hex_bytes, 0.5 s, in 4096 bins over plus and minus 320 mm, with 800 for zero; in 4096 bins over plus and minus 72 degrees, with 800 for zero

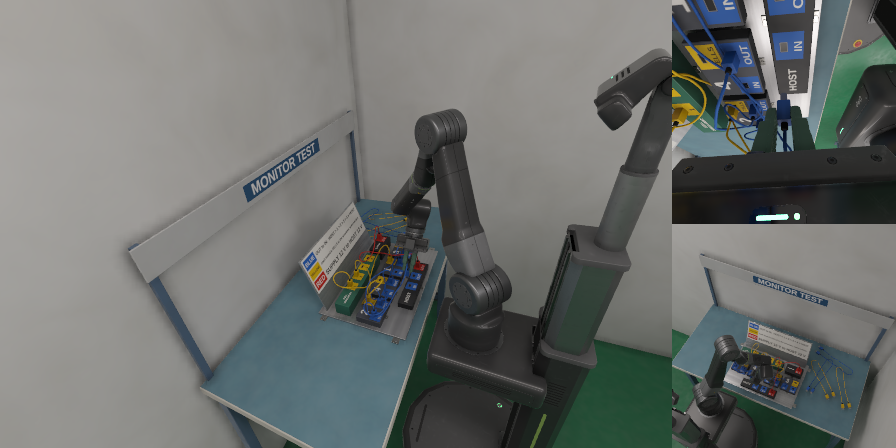R 166 785 904, -26 87 -42, 89 5 -46, 15. Base. Camera 920, -7 52 85, 99 13 0

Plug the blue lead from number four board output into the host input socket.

8FE7F68E2800800800FE2800800800
